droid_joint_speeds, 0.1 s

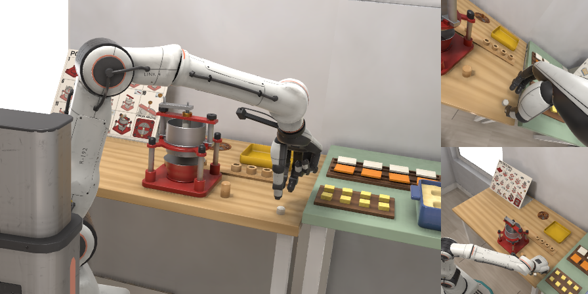R joints 60 6 99 17 62 -77, 433 -428 73, 1 2 -100, 97 -26 0, 47, tips 21 32 176, 34 100 178, 9 101 178, -14 57 94, -30 55 84. Torso joints 285. Base. Camera -944 -441 596, 95 13 -30, 16 -98 8

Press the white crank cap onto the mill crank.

[-0.01, 0.05, 0.09, 0.05, -0.16, 0.00, 0.66, 0.000, 0.000, 0.000, 0.000, 0.000, 0.000, 0.000, 0.000, 0.000, 0.000, 0.000, 0.000, 0.000, 0.000, 0.000, 0.000, 0.000, 0.000, 0.00]
